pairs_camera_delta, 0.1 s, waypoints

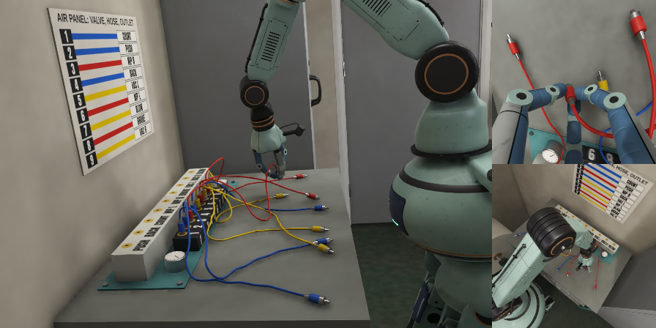R 88 27 1237, 27 85 46, -54 53 -66, 7, tips 0 -19 146, 7 4 145, -7 4 145. Base. Camera 1271, -11 -96 -26

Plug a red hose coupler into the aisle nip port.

position x=-2 y=-5 z=-3 grip=-7 thumb thumb_x=+0 thumb_y=+15 thumb_z=-7 index index_x=-15 index_y=-11 index_z=-10 middle middle_x=+14 middle_y=-9 middle_z=-9 | base forward=-1 left=+0 turn_left=+0.0
